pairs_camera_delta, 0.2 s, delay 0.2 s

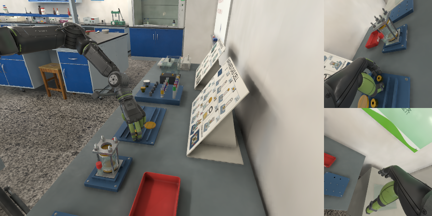R -298 15 56, -1 88 48, 90 22 -38, 96, tips 15 -12 123, 21 106 124, 4 106 125, -13 107 122, -28 104 102. L -110 105 735, 12 88 45, -48 -35 81, 25, tips 15 -28 124, 24 -67 125, 6 -67 125, -10 -42 59, -22 -41 53. Base. Camera 467, 1 -88 -48

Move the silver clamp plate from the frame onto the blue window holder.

R: position x=+0 y=+0 z=+0 rotation rx=+0.1 ry=+0.0 rz=+0.0 | L: position x=+0 y=-24 z=-14 rotation rx=-0.1 ry=-1.0 rz=-0.2 grip=+52 thumb thumb_x=+1 thumb_y=+30 thumb_z=+0 index index_x=+0 index_y=-22 index_z=+0 middle middle_x=+0 middle_y=-22 middle_z=+0 ring ring_x=+0 ring_y=+1 ring_z=+6 little little_x=+0 little_y=+1 little_z=+5 | base forward=+0 left=+0 turn_left=+0.0
